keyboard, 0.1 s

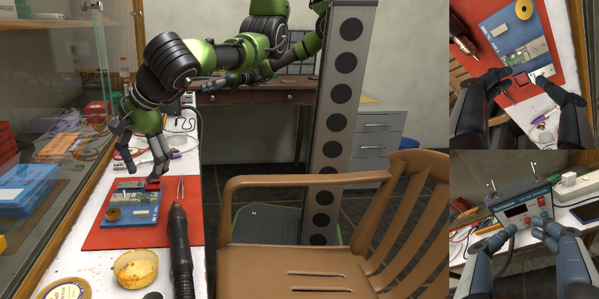R -76 246 1278, -96 26 -9, -3 25 97, 22, tips 0 -20 146, 12 19 146, -12 19 146. L -163 283 574, -5 100 1, -90 -5 43, 38, tips 0 28 145, 12 -27 146, -12 -28 147. Base. Camera 348, 1 38 93, 100 -2 0

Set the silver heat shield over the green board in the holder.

L> f1 w2 q2 z2
